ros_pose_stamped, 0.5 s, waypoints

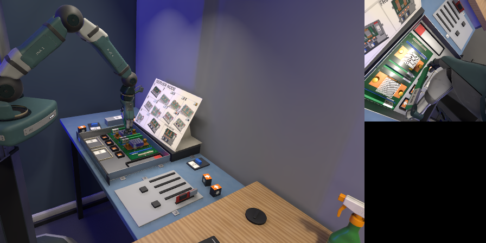R 389 354 1000, -44 41 -80, 42 -69 -58, 96, tips 15 -22 117, 22 117 118, 4 109 122. Base. Camera 744 -805 1548, -4 91 -40, 99 8 9
pose: {position: {x: 0.3891, y: 0.3537, z: 0.9996}, orientation: {x: -0.907, y: -0.280, z: 0.156, w: 0.274}}
gripper: {position: 0.0960}
thumb: {thumb_x: 0.0153, thumb_y: -0.0220, thumb_z: 0.1174}
index: {index_x: 0.0216, index_y: 0.1165, index_z: 0.1180}
middle: {middle_x: 0.0041, middle_y: 0.1094, middle_z: 0.1215}
base: {forward: 0.0000, left: 0.0000, turn_left: 0.000}

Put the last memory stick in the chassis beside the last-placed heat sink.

pose: {position: {x: 0.4241, y: 0.3399, z: 1.0002}, orientation: {x: -0.782, y: -0.553, z: 0.107, w: 0.268}}
thumb: {thumb_x: 0.0144, thumb_y: -0.0155, thumb_z: 0.1195}
index: {index_x: 0.0205, index_y: 0.0979, index_z: 0.1241}
middle: {middle_x: 0.0041, middle_y: 0.1095, middle_z: 0.1214}
